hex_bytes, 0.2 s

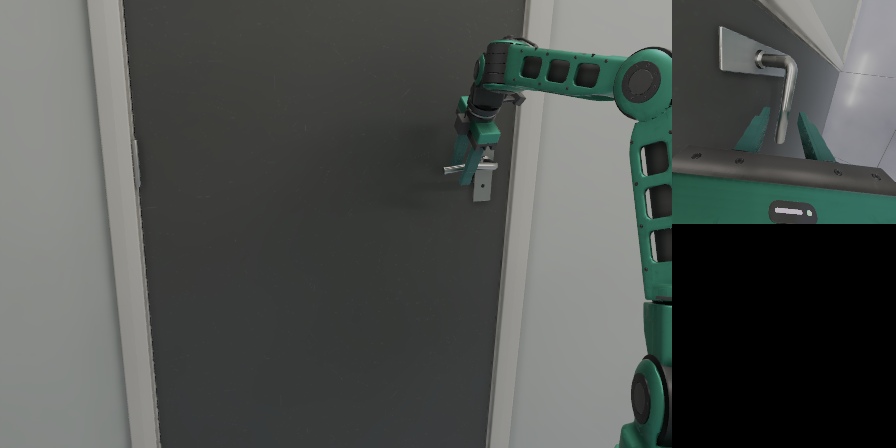R 292 361 1520, -10 86 50, 21 51 -83, 50. Camera 1496, 0 31 95, 100 -1 0

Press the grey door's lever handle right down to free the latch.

7FF8038707F18017FFEC2
